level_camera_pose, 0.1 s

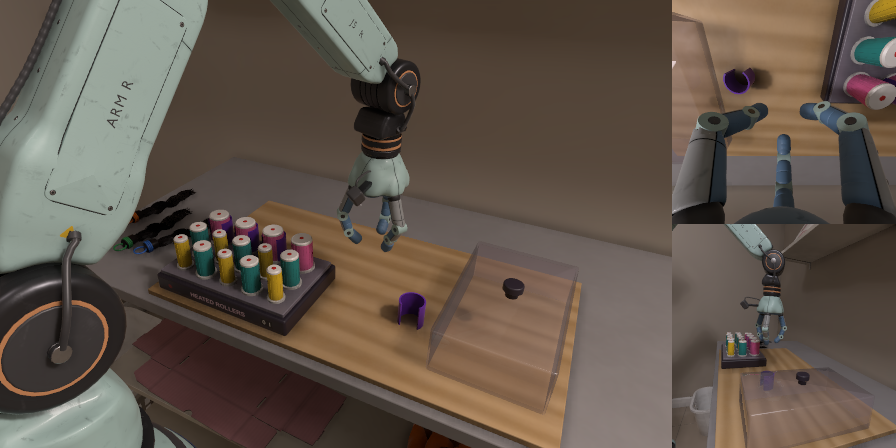R 66 427 679, -1 100 0, -56 -1 83, 42, tips 0 -29 147, 25 15 147, -25 14 147. Base. Camera 578, 0 51 86, 100 0 0
R517607420499600500444499583042t500500500i500500500m500500500 B500500500

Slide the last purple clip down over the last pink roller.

R531607414500600500445500584043t500499500i501500500
